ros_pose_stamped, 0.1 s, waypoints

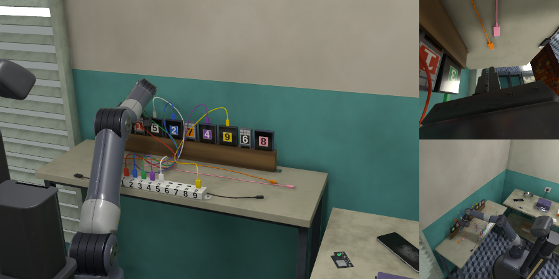R 636 255 969, 5 64 -76, -98 -11 -15, 5. Base. Camera -868 -686 1639, 87 32 -38, 34 -94 -2
pose: {position: {x: 0.6358, y: 0.2550, z: 0.9694}, orientation: {x: -0.716, y: 0.607, z: 0.203, w: 0.277}}
gripper: {position: 0.0050}
base: {forward: 0.0000, left: 0.0000, turn_left: 0.000}

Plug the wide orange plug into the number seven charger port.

pose: {position: {x: 0.6359, y: 0.2547, z: 0.8930}, orientation: {x: -0.684, y: 0.624, z: 0.279, w: 0.255}}
gripper: {position: 0.0075}
base: {forward: 0.0002, left: -0.0001, turn_left: -0.001}
